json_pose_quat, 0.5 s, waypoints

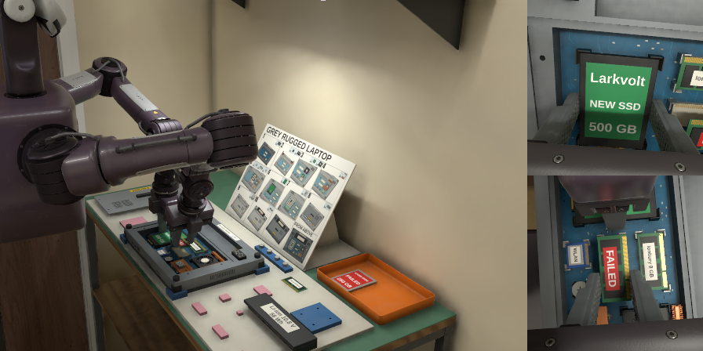R 387 38 856, -3 42 -91, 100 8 0, 29. L 384 148 821, 1 0 -100, 7 -100 0, 69. Base. Camera -70 -1274 1564, 43 83 -36, 89 -46 1
{"right": {"position": [0.387, 0.038, 0.856], "rotation": [0.159, -0.663, -0.716, -0.148], "gripper": 0.029}, "left": {"position": [0.384, 0.148, 0.821], "rotation": [0.001, 0.999, 0.037, 0.003], "gripper": 0.069}, "base": [0.000, 0.000, 0.000]}

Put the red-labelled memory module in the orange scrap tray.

{"right": {"position": [0.387, 0.037, 0.855], "gripper": 0.000}, "left": {"position": [0.384, 0.148, 0.823], "rotation": [0.000, 0.999, 0.041, -0.001], "gripper": 0.084}, "base": [-0.001, 0.001, 0.001]}
